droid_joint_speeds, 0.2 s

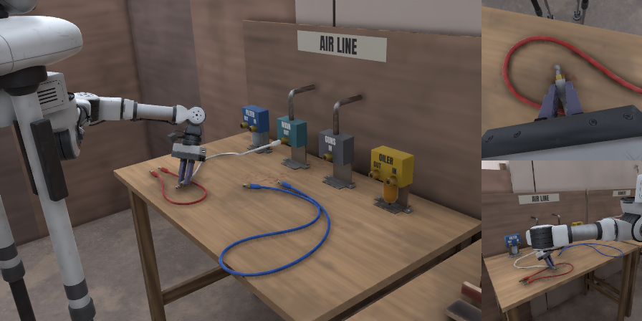R joints -49 89 103 91 69 96 131, 678 19 27, -48 -7 -87, -14 99 0, 14. Torso joints 690. Camera -365 -1060 680, 73 58 -37, 60 -80 -8

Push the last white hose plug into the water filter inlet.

[-0.02, 0.02, -0.20, -0.42, -0.31, -0.11, -0.66, 1.00, 0.000]
